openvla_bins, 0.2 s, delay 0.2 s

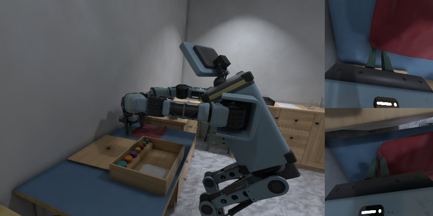R -157 121 1247, -5 97 26, 97 11 -23, 9. L -227 162 1071, -6 97 25, 94 14 -32, 16. Base. Camera 462, 5 -97 -25

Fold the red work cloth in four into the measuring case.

126 120 127 128 128 128 69 126 120 127 128 128 128 69 128 128 128
